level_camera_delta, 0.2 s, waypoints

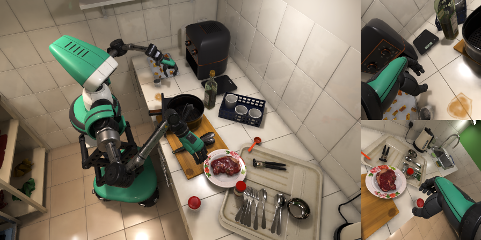R 36 861 514, -1 100 0, 82 1 -58, 54, tips 15 12 124, 21 81 126, 4 81 126, -12 82 122, -27 84 109. L -100 966 1187, -1 100 0, -96 -1 -26, 32, tips 15 -23 124, 23 -70 125, 6 -70 125, -10 -40 66, -22 -39 60. Base. Camera 1123, -3 77 63, 100 4 0

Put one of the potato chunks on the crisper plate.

R500500500500500500500t500500500i500500500r500500500l500500500 L483503551500497500499t500500500i500500500m500501500r500500500l500500500 B500500500
